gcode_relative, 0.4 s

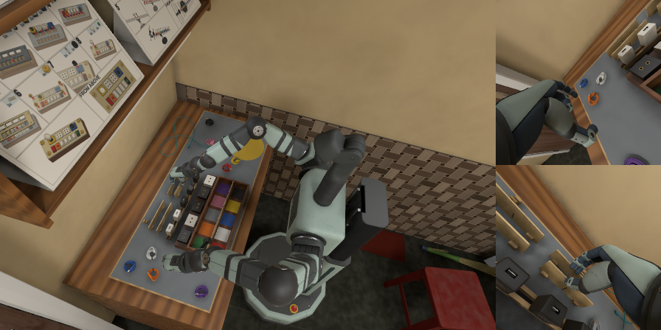R 639 -81 77, 1 1 -100, 100 -8 1, 15, tips 13 25 105, 20 53 106, 5 53 105, -8 34 55. L 501 291 160, 0 -1 -100, -100 0 0, 42, tips 13 -2 99, 13 -77 100, 5 -37 62, -8 -34 55. Base. Camera 292 559 1224, 4 -59 -81, -97 -21 10

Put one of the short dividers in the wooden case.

T1 G91 G1 X-0.7 Y-2.7 Z-28.2 A0.0 B0.0 C0.0 S15.7
T2 G91 G1 X0.0 Y0.0 Z0.0 A0.0 B0.0 C0.0 S41.3
